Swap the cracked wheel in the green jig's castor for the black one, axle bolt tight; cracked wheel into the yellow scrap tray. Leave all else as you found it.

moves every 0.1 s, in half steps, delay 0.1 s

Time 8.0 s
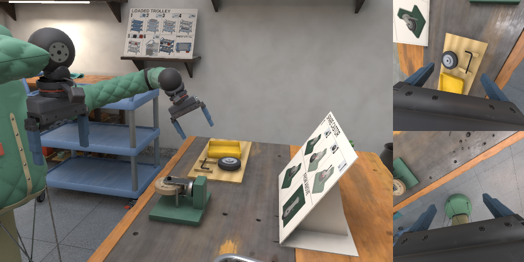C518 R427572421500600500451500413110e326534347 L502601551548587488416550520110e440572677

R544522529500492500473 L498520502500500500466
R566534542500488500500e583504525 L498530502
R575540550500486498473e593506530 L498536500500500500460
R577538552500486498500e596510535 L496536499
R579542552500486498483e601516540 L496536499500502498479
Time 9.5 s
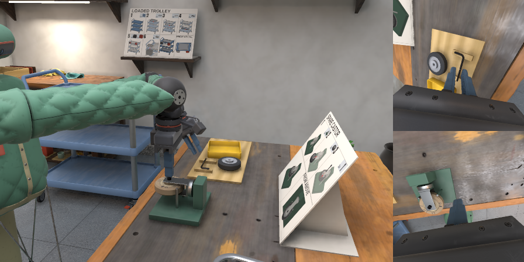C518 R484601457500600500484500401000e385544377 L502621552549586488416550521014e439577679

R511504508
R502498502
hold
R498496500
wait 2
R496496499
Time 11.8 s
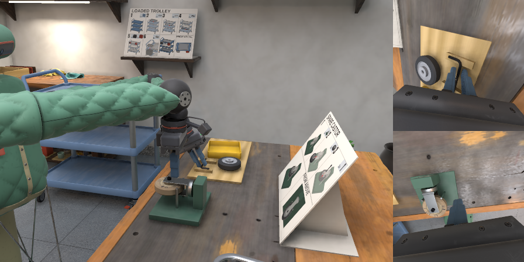C518 R485602458501600500485500401000e387545378 L507635551548587488416550521014e442579677

hold
hold
hold
hold
L496478499501498508500
L492458497501494520500e519470479
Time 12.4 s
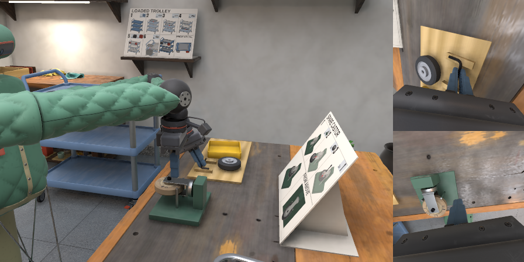C518 R485602458500600500485500401000e387545378 L507634551546588488415548521006e442578677

L485450481500492528500
L477452464501492535500
L471462449500490538500
L468470443500490538500
L467474440499490536500
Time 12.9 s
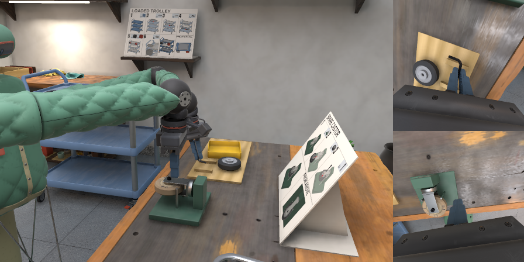C518 R485602458500600500485500401000e387545378 L501624541518598491403519513006e452567666

L467470440499490536500e546458438
L467470438498492538500
L467468438498492538500
L469472441499490536500
L469470441499490536500
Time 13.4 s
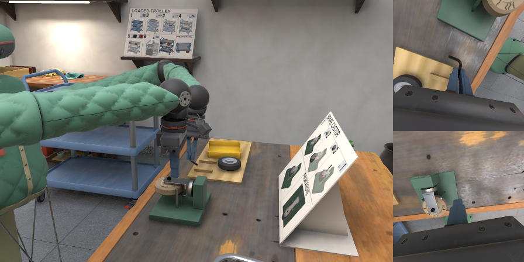C518 R485602458500600500485500401000e387545378 L493617525486598490401486504006e462558651

L467470440501490536500e538480435
L467468440501490536500e536482435
L467466438499490536500e534488436
L469466439498490538500e534496436
L469466439498490538500e531498440
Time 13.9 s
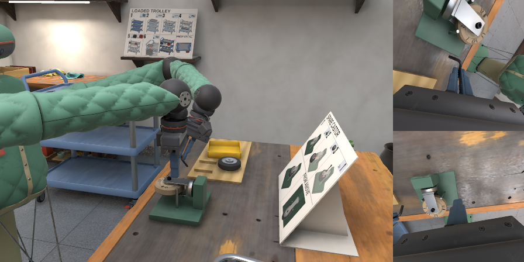C518 R485602458500600500485500401000e387545378 L486610509455588487411454496006e470554636

L469468439499490536500
L469466439499490536500
L469466439498490538500
L473478449498490538500
L478490460499490536500e522524459
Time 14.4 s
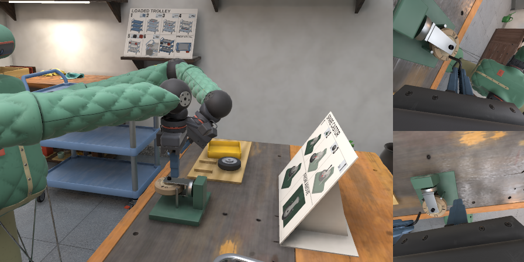C518 R485602458501600500485500401000e387545378 L478602494429568481432427489006e476555624

L485504478499492532500
L491514491500492528500
L494516497499494520500
L496510499500496514500
L496502499
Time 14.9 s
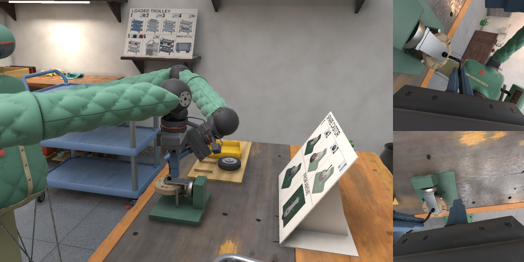C518 R485602458500600500485500401000e387545378 L477606491417550476451414486006e478562622

L496498499500500502500
hold
hold
L496502499500498502500
L494508499500496502500
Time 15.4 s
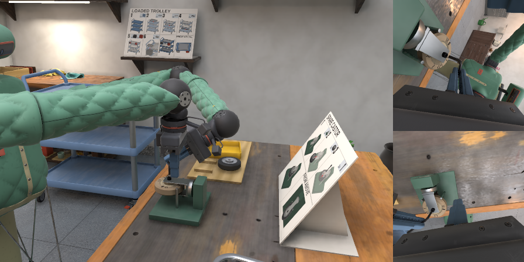C518 R485602458501600500485500401000e387545378 L476606491416549475453413486006e479562622

hold
L496502499
hold
hold
hold
hold
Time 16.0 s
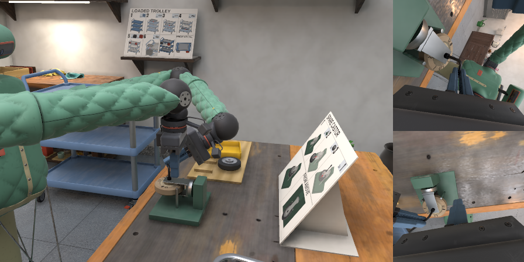C518 R485602458501600500485500401000e387545378 L476607491417549474453413486006e478563623

L498498500500500502500
L498502500
L498504500
L498502500
L496496499
hold
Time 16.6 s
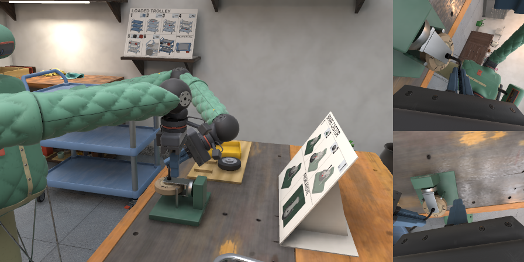C518 R485602458501600500485500401000e387545378 L476609491416548474454412486006e479564623

hold
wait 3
L498498500
L498498498500502498500
L498498498
L498498498
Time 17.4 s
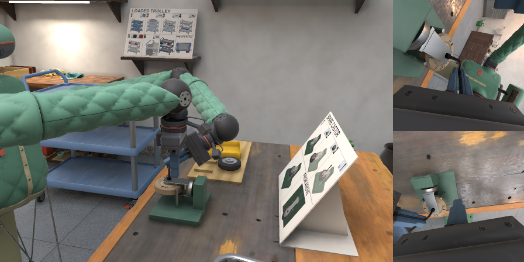C518 R485602458500600500485500401000e387545378 L476608491416548475454412486006e479564622

hold
L498498500
hold
hold
L496496499
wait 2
L496498497
hold
L498498498
hold
